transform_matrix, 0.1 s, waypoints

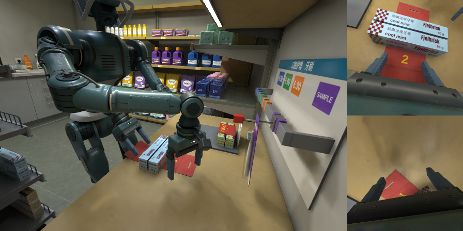R 576 -193 45, 0 1 -100, -42 -91 0, 103. L 363 -139 28, 68 9 -73, 13 -99 0, 84. Base. Camera 720 -580 372, -42 84 -34, 89 46 4
right matrix: 0.908 -0.419 -0.004 0.576 -0.419 -0.908 0.006 -0.193 -0.006 -0.004 -1.000 0.045; gripper: 0.103
left matrix: 0.725 0.129 0.676 0.363 0.092 -0.992 0.090 -0.139 0.682 -0.003 -0.731 0.028; gripper: 0.084
base: 0.000 0.000 0.000

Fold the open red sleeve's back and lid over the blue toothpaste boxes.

right matrix: 0.887 -0.462 0.001 0.583 -0.461 -0.887 -0.019 -0.194 0.009 0.017 -1.000 0.016; gripper: 0.108
left matrix: 0.726 0.127 0.676 0.365 0.092 -0.992 0.087 -0.139 0.682 -0.001 -0.731 0.011
